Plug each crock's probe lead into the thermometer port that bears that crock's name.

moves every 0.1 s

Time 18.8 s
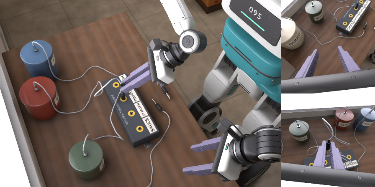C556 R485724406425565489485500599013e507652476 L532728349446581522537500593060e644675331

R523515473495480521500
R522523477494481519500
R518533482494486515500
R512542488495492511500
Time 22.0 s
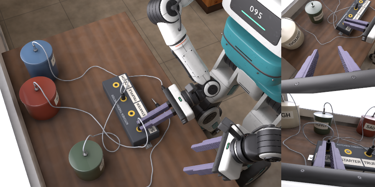C556 R496762394414529459457500590013e515686452 L532728349445581522537500593060e644675331

R500503500
R500498500
R500497500
hold
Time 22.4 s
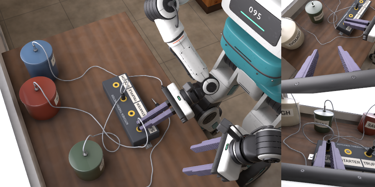C556 R496762394415534459456500590013e514684453 L532728349446581522537500593060e644675331

hold
R500500500500500500500
hold
hold
hold
R500500500500500500500
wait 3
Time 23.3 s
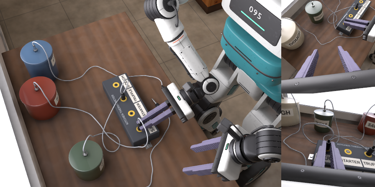C556 R496762394416535459456500590013e513683454 L532728349445581522537500593060e644675331

R500500500500500500513
hold
hold
hold
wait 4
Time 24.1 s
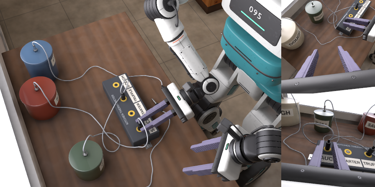C556 R496762394416535459456500590026e513683454 L532728349445581522537500593060e644675331

R506496503500500501500
R513491507
R522485512502501496500
R528481516504503490500
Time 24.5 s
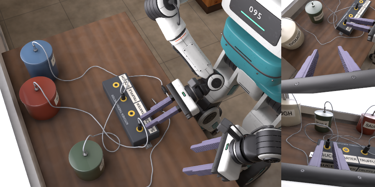C556 R502758396416537460457499590026e514681454 L532728349445581522537500593060e644675331

R527480518506509484500
R522481517507515480500
R516483517507519478500e492488512
R513486518506521478517e494485511
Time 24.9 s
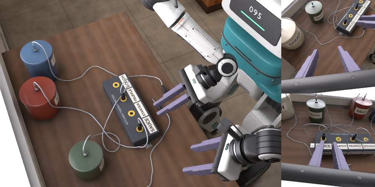C556 R511750404424562480475500597026e510674459 L532728349445581522537500593060e644675331

R511488518504521478500e492486514
R509490518502521477500e491485517
R507492518500522477500e488489521
R507493519498522478500
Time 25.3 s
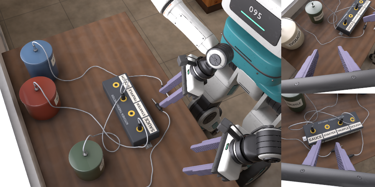C556 R515745411443582501503500600043e506668466 L532728349445581522537500593060e644675331

R506495520496522479500
R505498521494522479500
R504500522493522479500
R504502522492522480500
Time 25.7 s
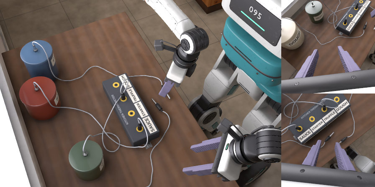C556 R518744420475596509535501594043e497672482 L532728349445581522537500593060e644675331

R503505522490522482500
R503507523489523483500
R503511523487523484500
R502515523486522485500
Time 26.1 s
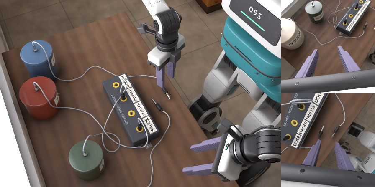C556 R519747431506600493568501573043e491680507 L532728349445581522537500593060e644675331

R501521522486521487500
R501526520487520490500
R501529515491517494500
R501528510496513497500
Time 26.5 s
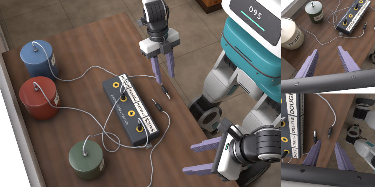C556 R520757439516595471587500550043e495690532 L532728349445581522537500593060e644675331

R500522505499507499500
R500515501
hold
R500502500
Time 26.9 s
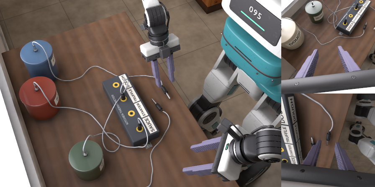C556 R520764440515594470590500544043e496693534 L532728349445581522537500593060e644675331

hold
hold
R499507500
R499515500
R499522500
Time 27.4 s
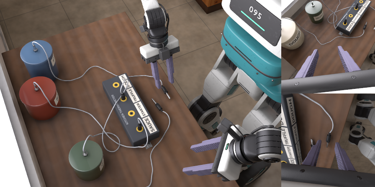C556 R519767440515594470590500544043e496695534 L532728349445581522537500593060e644675331

R500524501
R500519501499500500500
R500511500
R500505500
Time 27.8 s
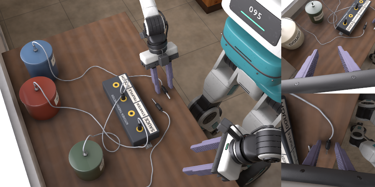C556 R519775441515594469590500544043e497698534 L532728349445581522537500593060e644675331

hold
hold
R500499500500501500460
R500499500500501500460
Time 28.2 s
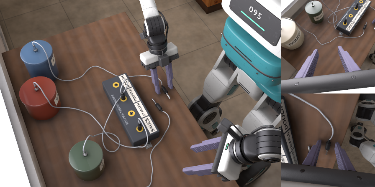C556 R519776441515594469590500544043e497698534 L532728349445581522537500593060e644675331

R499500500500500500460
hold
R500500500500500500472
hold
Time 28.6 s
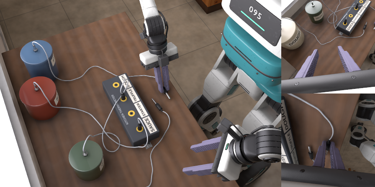C556 R519776441515594469590500544013e497698534 L532728349445581522537500593060e644675331

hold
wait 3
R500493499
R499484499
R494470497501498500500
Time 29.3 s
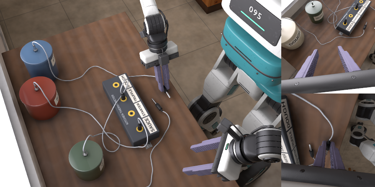C556 R519772440515594469590500544013e497697534 L532728349445581522537500593060e644675331

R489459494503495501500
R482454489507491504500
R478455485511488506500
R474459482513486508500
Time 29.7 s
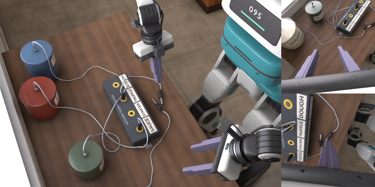C556 R512754436513597480584500554000e493689524 L532728349445581522537500593060e644675331

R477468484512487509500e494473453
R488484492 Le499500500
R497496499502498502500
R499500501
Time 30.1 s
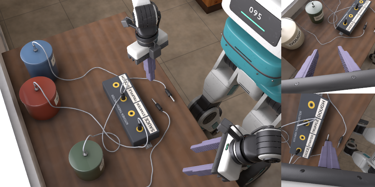C556 R506745432507599492577500564000e491680512 L532728349445581522537500593060e644675331

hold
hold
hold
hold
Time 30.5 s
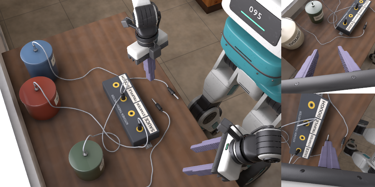C556 R506745432507599492577500564000e491681512 L532728349445581522537500593060e644675331

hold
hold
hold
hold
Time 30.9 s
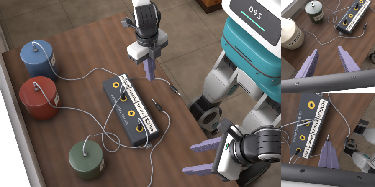C556 R506745432507599492577500564000e491681512 L532728349445581522537500593060e644675331

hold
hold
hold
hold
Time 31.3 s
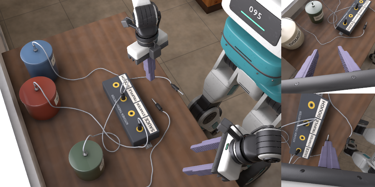C556 R506745432507599492577500564000e491681512 L532728349445581522537500593060e644675331

hold
R505503502499500499540
R513507506498500498540
R525511512496500497540
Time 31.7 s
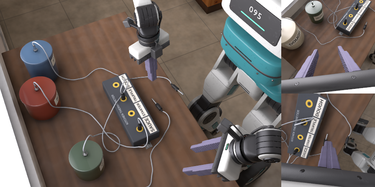C556 R508746433508599491577500564000e491682514 L532728349445581522537500593060e644675331

R535515516494499495534
R540520518492499493500
R540523518491500492500
R530526514492500493500
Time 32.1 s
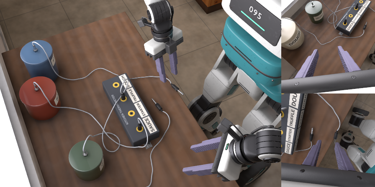C556 R523754440515597481576501565042e493689527 L532728349445581522537500593060e644675331

R518526509494499494500
R509521504
R503514502499500499500
R501507500
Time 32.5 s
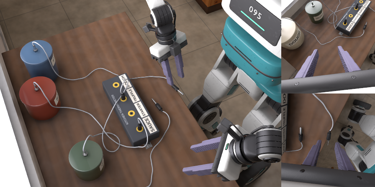C556 R530763443522594474576500565042e496694533 L532728349445581522537500593060e644675331

R500502500
hold
hold
R500507500
R499515500
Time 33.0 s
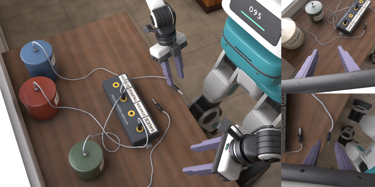C556 R530765443522594474576500565042e496695533 L532728349445581522537500593060e644675331

R499521500500499499500e500505499
R499523500
R499518500
R500511500
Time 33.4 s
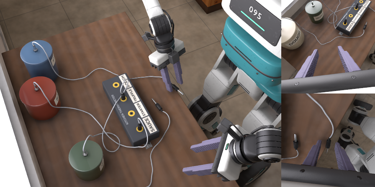C556 R530774443523594474575499566042e496698532 L532728349445581522537500593060e644675331

R499505500
hold
hold
R500500500500500500460
R500500500500500500460
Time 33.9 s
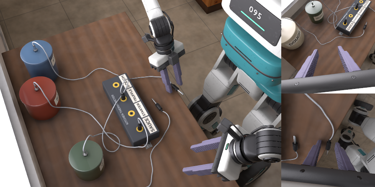C556 R529776443523594474575500566042e496698532 L532728349445581522537500593060e644675331

R500500500500500500460
R500499500500500500461
hold
R500500500
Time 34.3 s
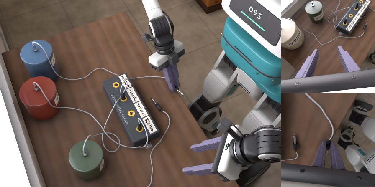C556 R529776443523594474575500566013e496698532 L532728349445581522537500593060e644675331

hold
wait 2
R500493500
R499484499
R494471496501499501500
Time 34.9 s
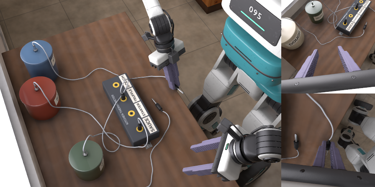C556 R529772443523594474575500566013e496697532 L532728349445581522537500593060e644675331

R488460493502497502500
R481456489505493504500
R475456485508491507500
R470459482510489510500e491470456 Le500499500
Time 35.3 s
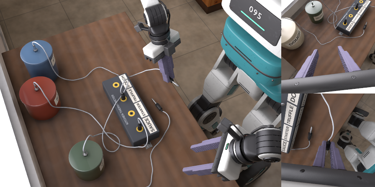C556 R521754438519597482569500572013e493688524 L532728349445581522537500593060e644675331

R468462480511488512500
R467467479511487514500
R467471478511486517500
R468474477510485519500
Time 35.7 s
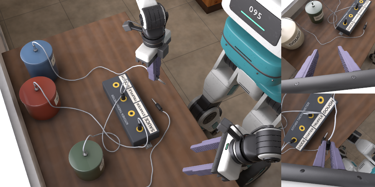C556 R509741431504600499556499583013e492676502 L532728349445581522537500593060e644675331

R469477477510484520500
R472481479509484521500
R475484479508484522500
R480487481507483523500
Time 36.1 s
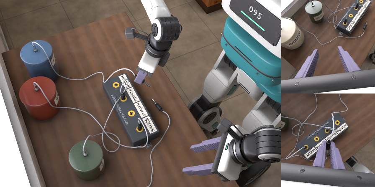C556 R495730420469594511532500595013e497667485 L532728349446581522537500593060e644675331

R483490483506483524500
R487493485504483524500
R490497487503483524500
R494501489501483524500
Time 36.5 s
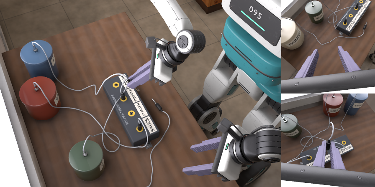C556 R490727414439579507510500599013e502662477 L532728349446581522537500593060e644675331

R497505491500484524500
R499511493498484524500
R501518494497485523500e507508482
R502530496497488519500e509517476
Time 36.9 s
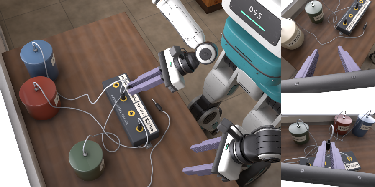C556 R489732410413547485483500599013e505664470 L532728349445581522537500593060e644675331

R502539497498493514500e508530474
R501539499498497508500e505531481
R500535499499499502500
R499525499
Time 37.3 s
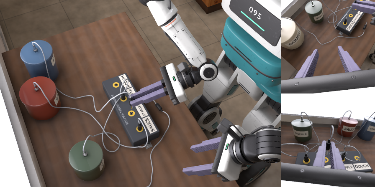C556 R489748409409534478476500597013e507676461 L532728349446581522537500593060e644675331

R499515500
hold
R500502500
hold
hold
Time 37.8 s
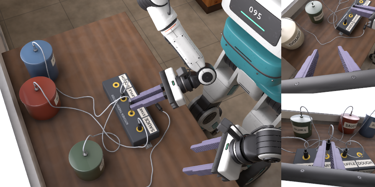C556 R489752409409535478476500597013e508679461 L532728349445581522537500593060e644675331

R500501500500500501500
R500503500
R500505500500500501500
R499506500
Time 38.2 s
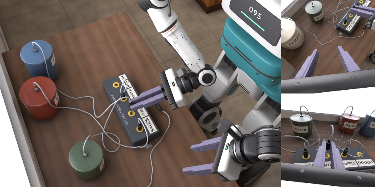C556 R489753409409534478476500597013e508680460 L532728349445581522537500593060e644675331

R500509500
R500511500
R500513500
R500513501
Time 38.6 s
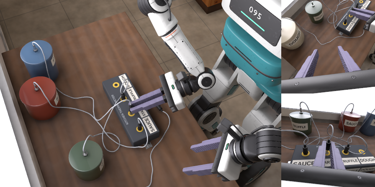C556 R489758409408533478476500597013e509684459 L532728349445581522537500593060e644675331

R500514501
R500515500
R500518500
R500518500
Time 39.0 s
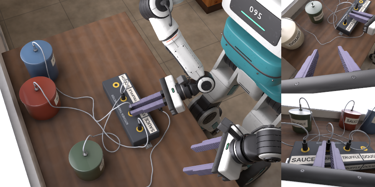C556 R489762409408532478477500597013e509688458 L532728349445581522537500593060e644675331

R500516500
hold
hold
R500512501
